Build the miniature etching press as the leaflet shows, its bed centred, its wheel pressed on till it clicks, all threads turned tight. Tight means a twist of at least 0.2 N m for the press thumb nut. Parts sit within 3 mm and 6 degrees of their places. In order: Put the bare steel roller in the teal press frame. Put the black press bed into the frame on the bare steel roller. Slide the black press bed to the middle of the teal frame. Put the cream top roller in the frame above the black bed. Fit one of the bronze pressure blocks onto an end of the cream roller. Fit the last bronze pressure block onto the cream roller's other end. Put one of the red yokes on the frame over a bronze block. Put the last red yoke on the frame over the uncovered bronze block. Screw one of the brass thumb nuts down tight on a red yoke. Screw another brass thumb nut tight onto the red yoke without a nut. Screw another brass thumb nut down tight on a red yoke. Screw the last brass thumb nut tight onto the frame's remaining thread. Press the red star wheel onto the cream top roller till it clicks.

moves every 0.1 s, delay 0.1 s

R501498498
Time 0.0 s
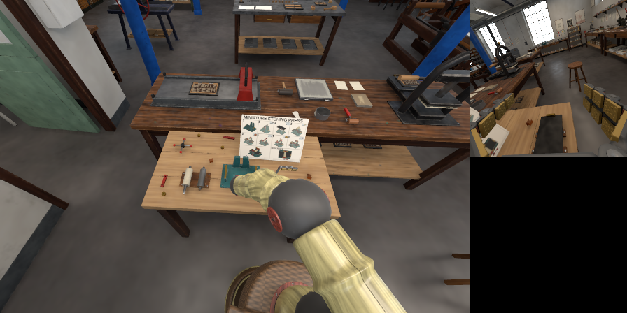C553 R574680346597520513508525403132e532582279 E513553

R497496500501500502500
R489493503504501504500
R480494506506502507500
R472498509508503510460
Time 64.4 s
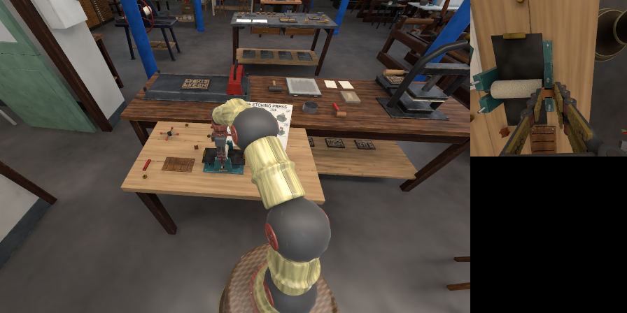C549 R484692418500600500494500400024e515572332 E471548

hold
hold
R501498499500500500511e500511499
Re500511499
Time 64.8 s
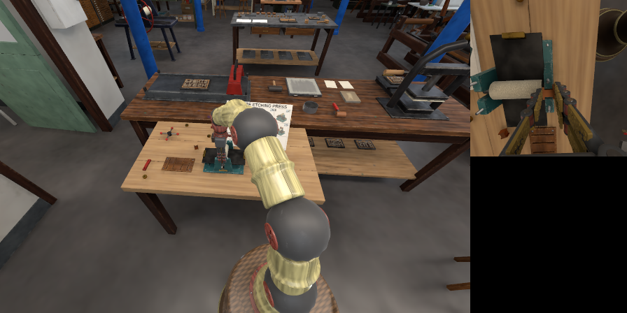C549 R484693418500600500494500400024e514572332 E471548

hold
hold
hold
hold
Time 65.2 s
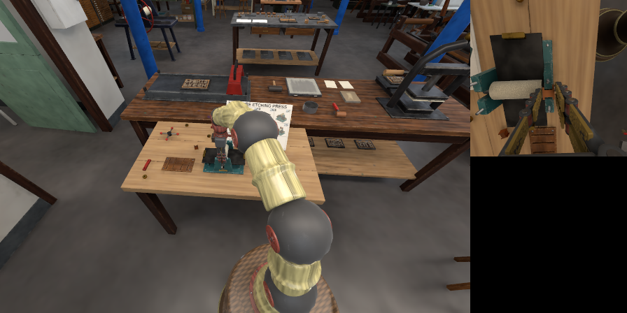C549 R484693418500600500494500400035e515573331 E471548

R500499499
hold
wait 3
R501491499
R501483499
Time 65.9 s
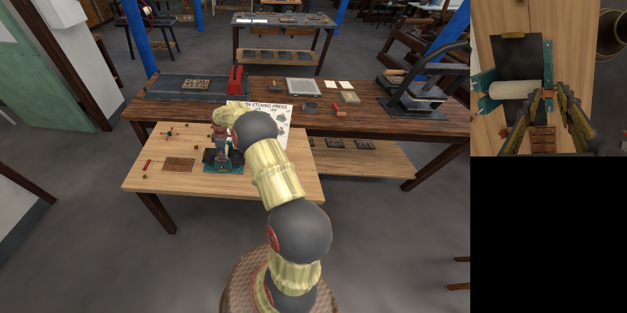C549 R484693418500600500494500400035e515573331 E471548

R501477499
R501476498
R500480499
R500486500
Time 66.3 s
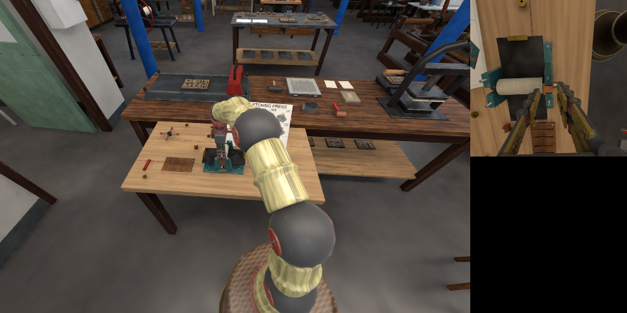C549 R484684418500600500494500400035e516569328 E471548

R500492500
R501496499
hold
hold
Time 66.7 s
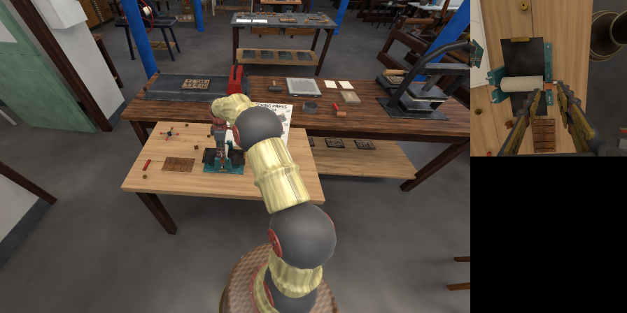C549 R484681418500600500494500400035e516568328 E471548

hold
hold
B501501499
B504505495
B508511490
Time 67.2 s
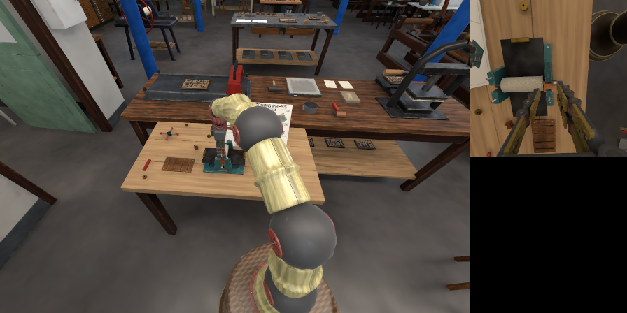C549 R483681418500600500494500400035e515568328 E471548

B512518484
B516523479
B520528474
B524533469
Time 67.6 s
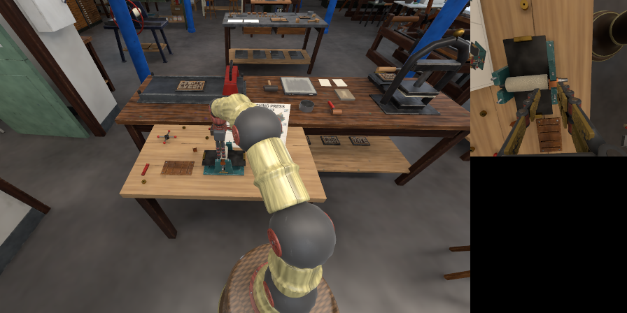C549 R483681419500600500494500400035e515569328 E471548

B527538464
B530542460
B534546457
B536549454
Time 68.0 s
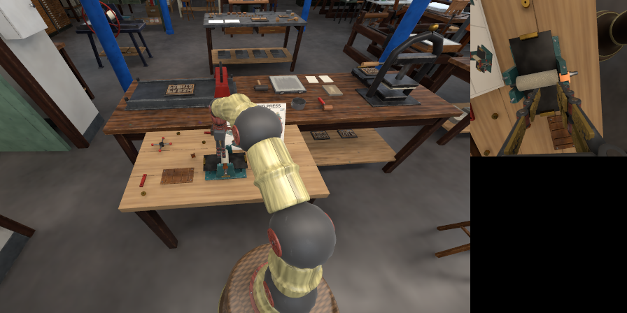C549 R483681419500600500494500400035e515569329 E471548

B538551452
B540553450
B541555448
B541555448
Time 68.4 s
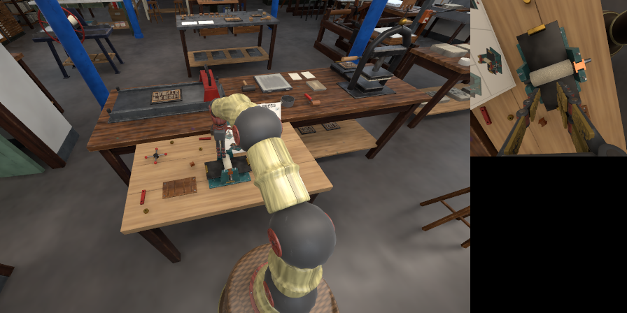C549 R483681419500600500494500400035e515569328 E471548

B541555448
B541555448
B540554449
B539552451
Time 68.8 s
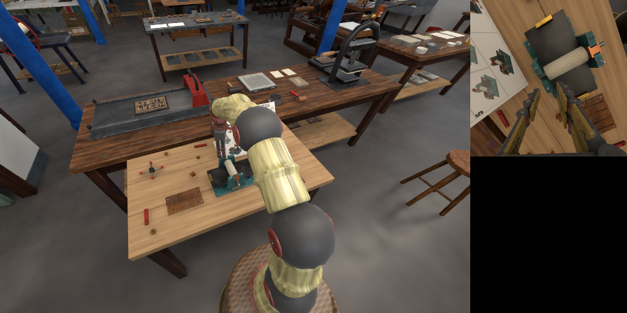C549 R484681419500600500494500400035e516568328 E471548

B537550453
B535547455
B532543458
B529540463
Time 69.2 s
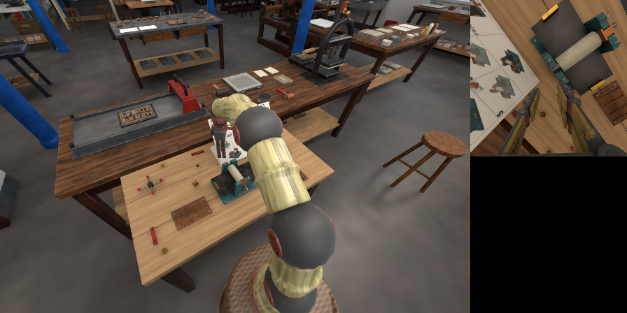C549 R484681418500600500494500400035e517568328 E471548

B526536467
B522531471
B518525476
B514520481
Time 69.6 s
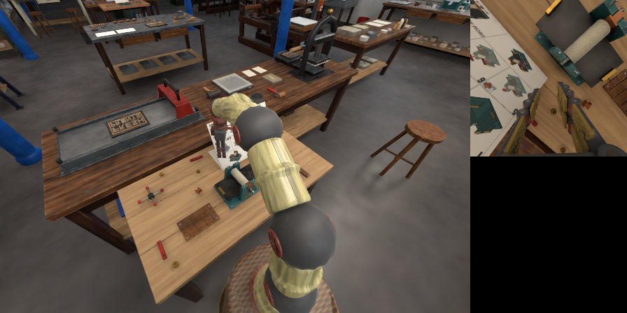C549 R484681418500600500494500400035e517568328 E471548

B510514487
B506509492
hold
hold
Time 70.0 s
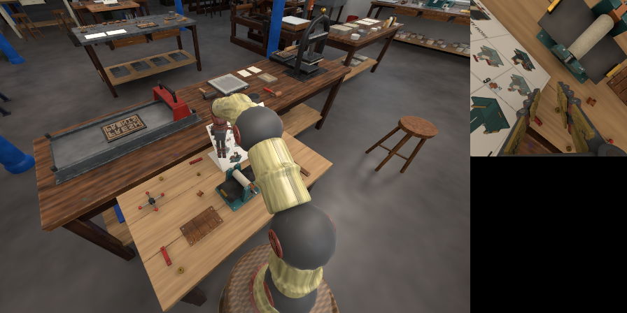C549 R484681418500600500494500400035e517568327 E471548

hold
hold
hold
hold
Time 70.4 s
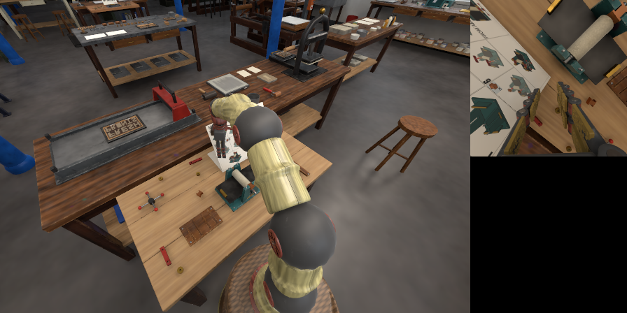C549 R484681418500600500494500400035e516568328 E471548

hold
hold
R498497495503501501500
R495496492506503502500
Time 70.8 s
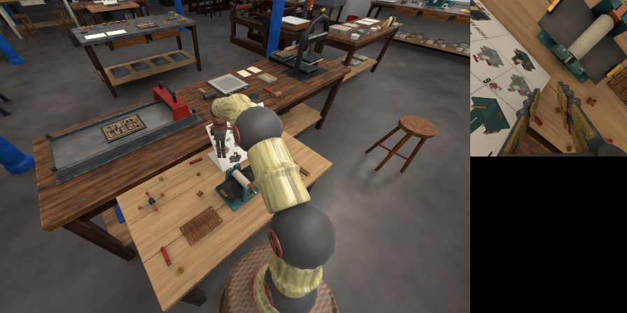C549 R483681418500600502494502400035e516568326 E471548

R492498487510504504500
R488501484513505506509
R485506480514506507500
R483510478514507508500
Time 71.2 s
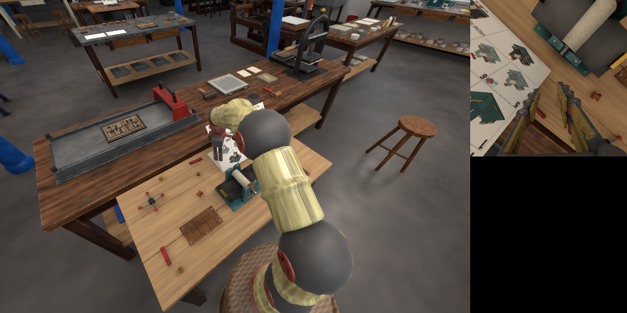C549 R478682412492598520485518403035e518562314 E471548

R481515474512509510500
R478518471510510510500
R475521466504510509500
R474522463497510507500
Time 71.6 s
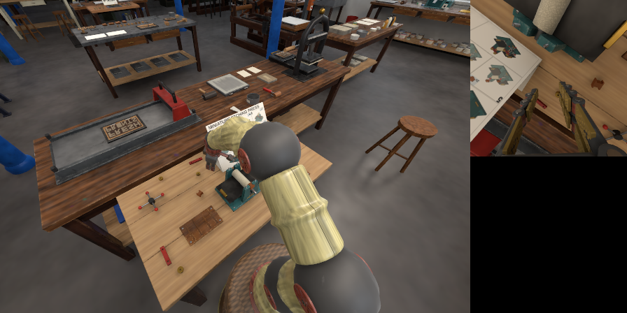C549 R470689402484592535471529409044e518561305 E471548

R476521465490510503500
R479519469486509499500
R482516473484508496500
R485513476484508494500
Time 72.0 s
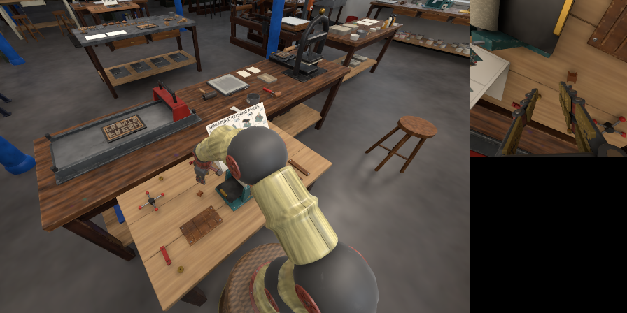C549 R459700386488597520455513411044e511564306 E471548

R488511479485507494500
R490509482487505494500
R493505487491503495500
R496502492494502496500
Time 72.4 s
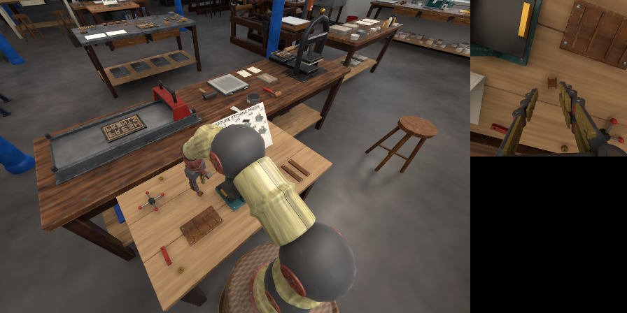C549 R454704378498600503449502414044e504568311 E471548

R500501495
R501499499499501500500
hold
hold
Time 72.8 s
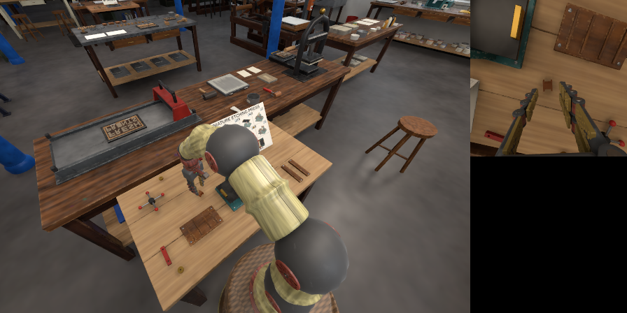C549 R453705377500600500447500415044e502569313 E471548

hold
hold
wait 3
R502507500
R502516501
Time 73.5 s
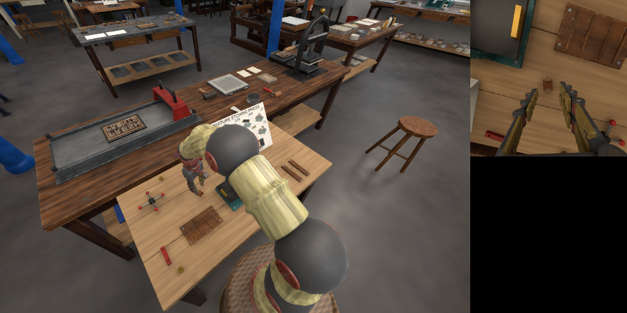C549 R453705377500600500447500415044e502569313 E471548

R502521501
R501520501
R502517500
R502512499
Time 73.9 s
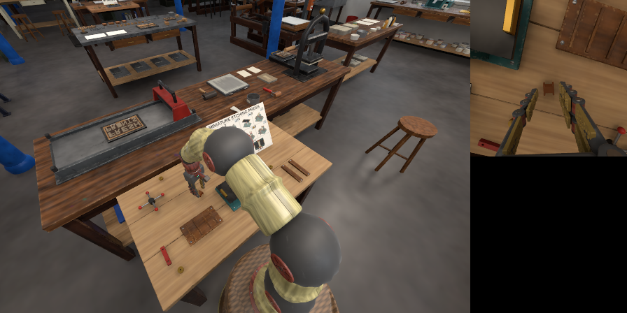C549 R453715378500600500447500415044e499574317 E471548

R502506499
R501501499
hold
hold
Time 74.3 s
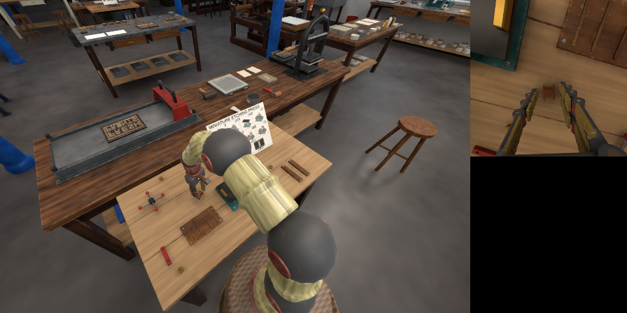C549 R453717378500600500447500415044e499575317 E471548

R501498500500500501460
R501498500500500501460
R502498499500500500460
hold
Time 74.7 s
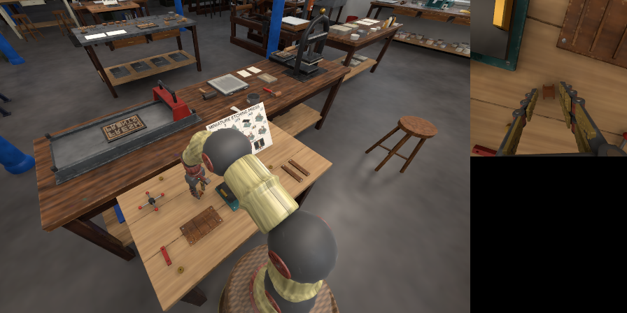C549 R454717378500600500447500415040e499575317 E471548

R501498500500500500460
hold
hold
hold
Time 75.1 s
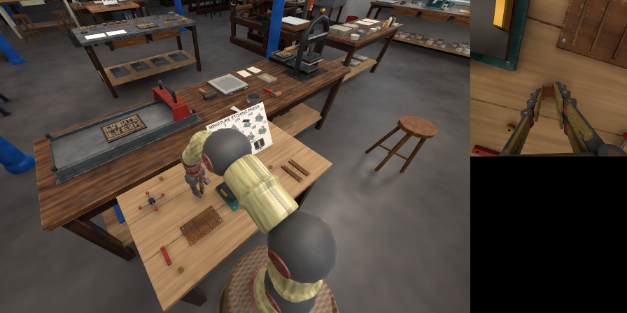C549 R453717378500600500447500415025e499575317 E471548

hold
hold
hold
hold
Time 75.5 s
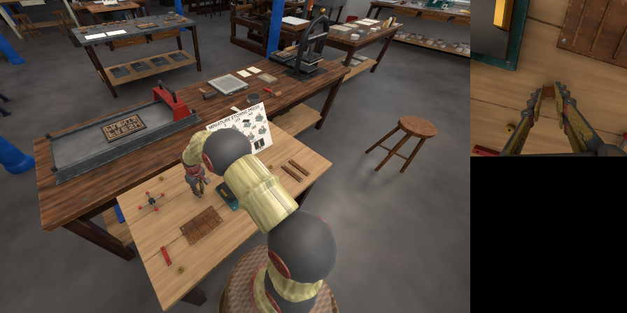C549 R453717378500600500447500415024e499575317 E471548

R503490500500498500500
R506480502500496500500
R512472506500492500500
R519470508500487500500
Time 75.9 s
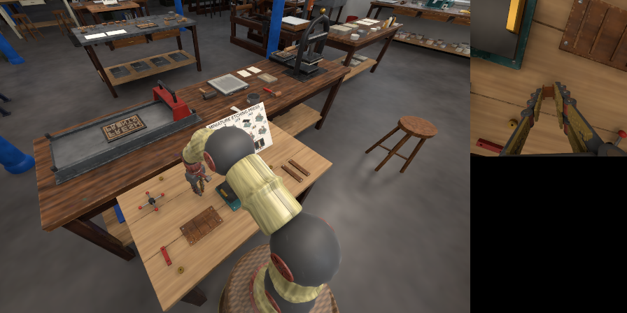C549 R456710379500600500453500412024e502571315 E471548

R522471510500484500500
R523474512500483500500
R524477513500483500500
R524477512500482500500
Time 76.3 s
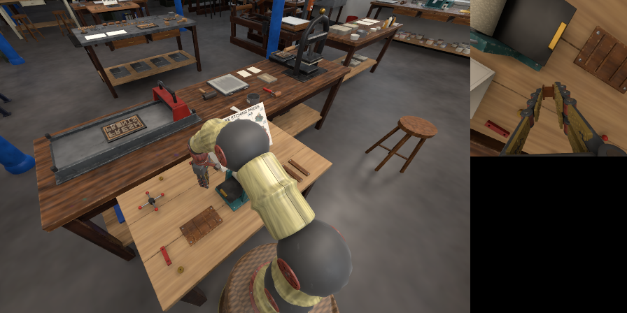C549 R465700384499600500477500403024e509565314 E471548

R524477512500482499500
R524476512500482499500
R524477512500482500500
R524477512500482500500
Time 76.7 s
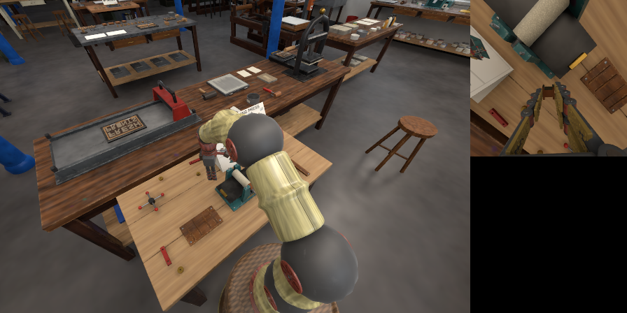C549 R475690390499600500504500400024e514561313 E471548

R524477513500482500500
R524478512500483500500
R524481512501483499500
R524484512501482499500
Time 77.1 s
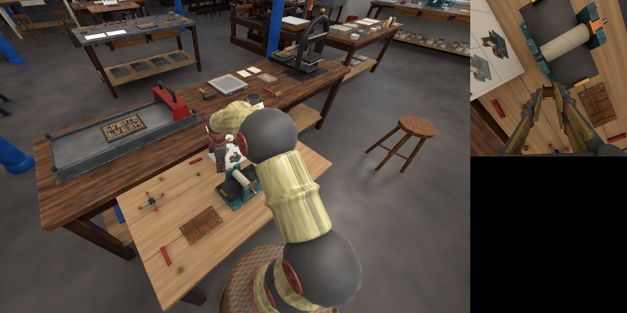C549 R485681395499600500531500405024e519558312 E471548

R523490512500482500500
R523495511500483500500
R522502510500484500500
R519508509500486500500
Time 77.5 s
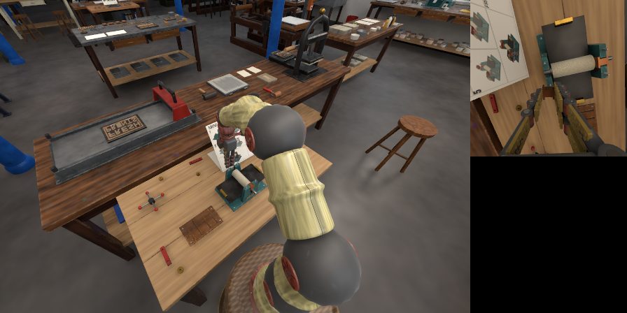C549 R495680401499600500554500416024e522558314 E471548

R514512506501489500500
R509511504501493499500
R505506501501497499500
R502500499500499500500
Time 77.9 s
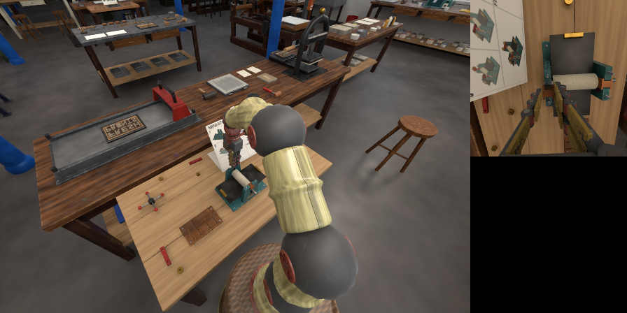C549 R499685403500600500564500423024e523560317 E471548

hold
R500498499
hold
R500501500
